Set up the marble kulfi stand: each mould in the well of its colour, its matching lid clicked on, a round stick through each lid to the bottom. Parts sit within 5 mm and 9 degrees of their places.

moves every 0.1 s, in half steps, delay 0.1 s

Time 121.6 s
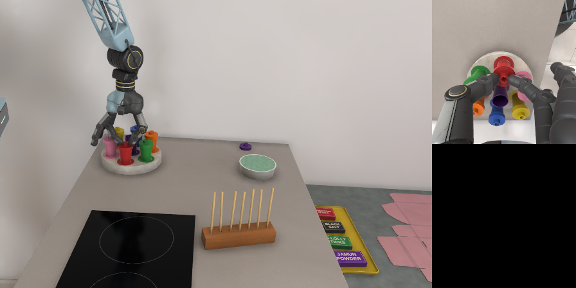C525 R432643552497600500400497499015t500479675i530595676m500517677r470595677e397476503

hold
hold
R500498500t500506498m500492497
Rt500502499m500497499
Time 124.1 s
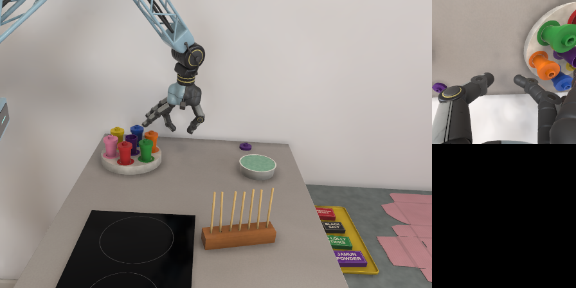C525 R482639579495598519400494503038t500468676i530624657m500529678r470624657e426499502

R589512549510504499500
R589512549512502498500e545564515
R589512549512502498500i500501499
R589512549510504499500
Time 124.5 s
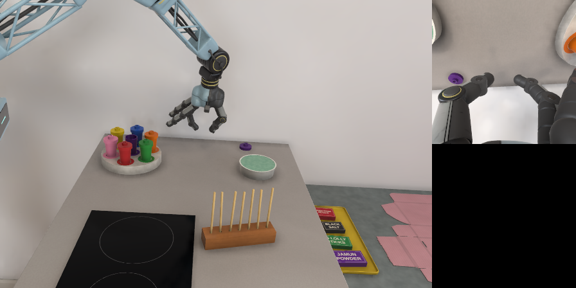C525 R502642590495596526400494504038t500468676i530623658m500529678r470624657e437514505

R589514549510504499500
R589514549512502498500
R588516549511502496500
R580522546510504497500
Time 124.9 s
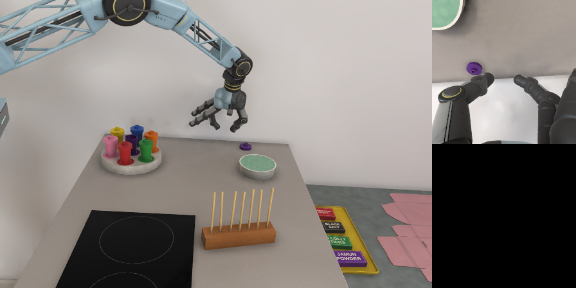C525 R522644600495594533400493506038t500468676i530623658m500529678r470624657e446534510

R570528542510504499500
R562540535510502499500
R549552528508502498500
R530552520508502498500
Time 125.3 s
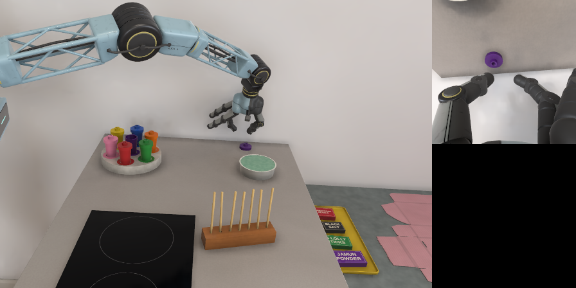C525 R537651608495592539401492507038t500468676i530623658m500529678r470624657e450558518

R514540510
R504522501
hold
hold
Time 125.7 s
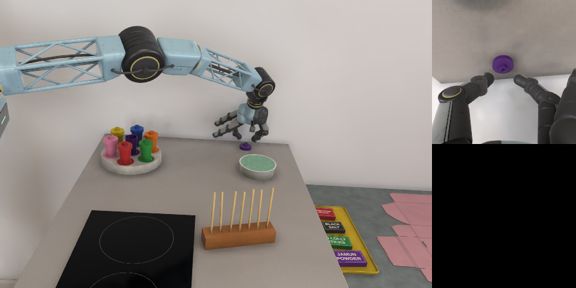C525 R540659610496591541401493508038t500468676i530623658m500529678r470624657e451564519

R500500500
hold
R500506500t500504500m500496500
R500516500t500505500m500495500
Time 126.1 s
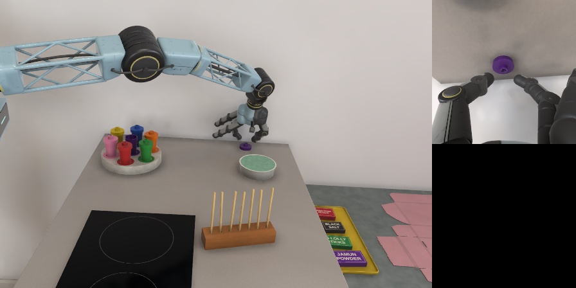C525 R540659611497591541401493508037t500468676i530623658m500529678r470624657e451564519

R499522498502502499500m500495500
R497520499t500505500m500495500
R500512500499500498500t500505500m500495500
R500510500m500495500
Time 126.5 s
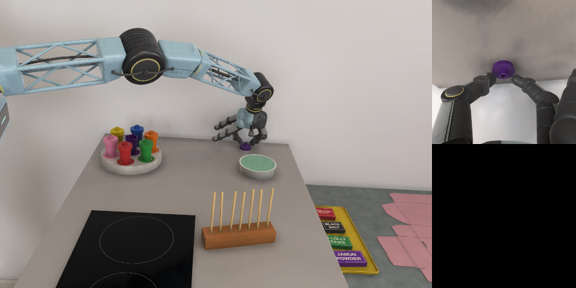C525 R540663610497591542401493509026t500474676i530623658m500523678r470624657e451566518

R500508500t500505500m500495500
Rt500504500m500496500
Rt500499500m500495500
Rt500499500m500495500
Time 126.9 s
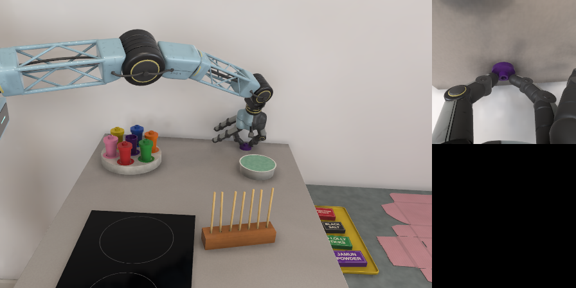C525 R540664610498591542401494508018t500478676i530623658m500519678r470624657e451566518

hold
Rm500495500
Rm500495500
R502500499t500502499i500501499m500498499
R502496499t500505498i500499500m500494497r500498502
R496482499t500508498i500496504m500490496r500493506
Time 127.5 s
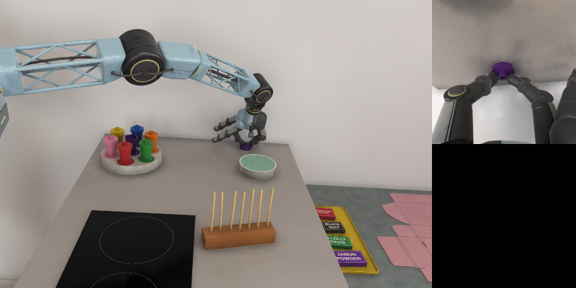C525 R540664610497591541401493508016t500476676i530623659m500516678r470624657e451566518

R489462497500502500500t500506498i500492506m500492497
R475450489500504500500t500505499i500494505m500494498r500492506
R458452480500506500500t500504499m500496499r500492506
R441456475500506500500i500495503r500492506
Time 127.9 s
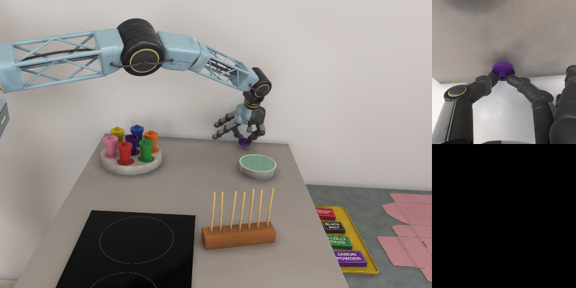C525 R536656609499591542401494511015t500476676i530615665m500515678r470616664e450550513

R429460470500504500500t500505498i500499501m500495498r500492505e485396446
R421466469500504500500t500506498i500499501m500493497r500494504
R416472466500506500500t500507498i500495503m500491497r500494504
R409474464501506502500t500508497i500496503m500490496r500492504
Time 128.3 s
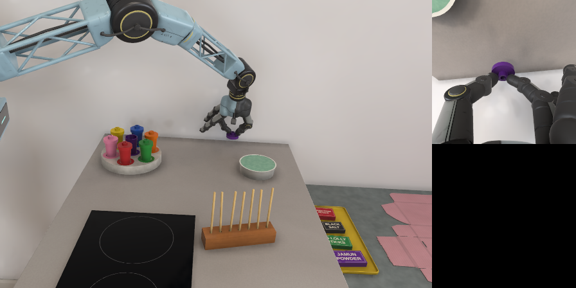C525 R520648603502591542401495515015t500477676i530613667m500515677r470608670e445527502

R407476465499506503500i500496502r500494504
R408476463499506503500i500496503m500490496r500495503
R409476464498506501500i500497502r500495502
R407476465500506500500i500496502r500498501
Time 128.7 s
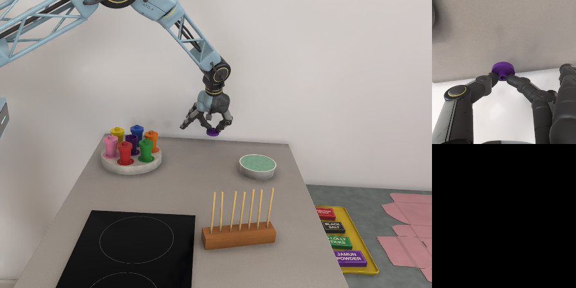C525 R500643595504591542402495520015t500477676i530608670m500515677r470601674e436508496

R407476465501506502500i500501500m500491497r500498500
R408476463499506503500m500490497r500497501
R410476464498506501500r500497501e442434489
R409476464498506501500m500491497r500497501e440438490
